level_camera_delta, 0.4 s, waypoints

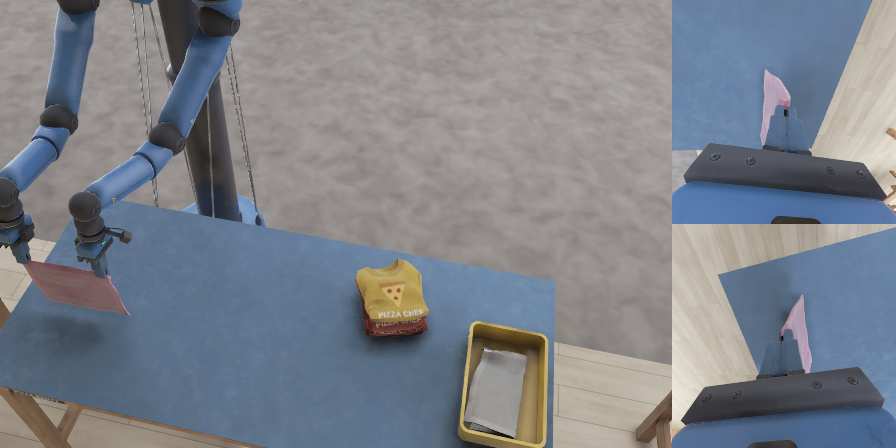R -828 1428 1066, -5 98 -18, 23 18 96, 4. L -606 1427 1020, -4 98 -18, -23 -18 -96, 4. Base. Camera 1691, 1 77 64, 100 -1 0

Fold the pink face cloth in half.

R500480500500500500498 L500480500500500500499 B500500500
